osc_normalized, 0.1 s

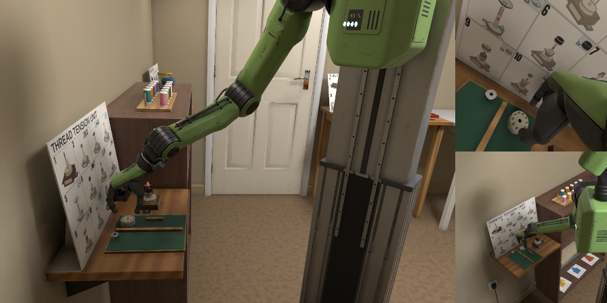R 419 -456 50, 1 -2 -100, 69 -73 2, 28, tips 15 17 124, 15 77 125, 6 43 74, -10 40 66. Base. Camera 849 270 516, -72 -61 -34, -66 75 4

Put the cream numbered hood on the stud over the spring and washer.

[-0.001, 0.013, -0.025, 0.008, 0.013, 0.001, 0.42, 0.000, 0.000, 0.000, 0.000, 0.000, 0.000, 0.000, 0.000, 0.000, 0.000, 0.000, 0.000, 0.000, 0.000, 0.000]
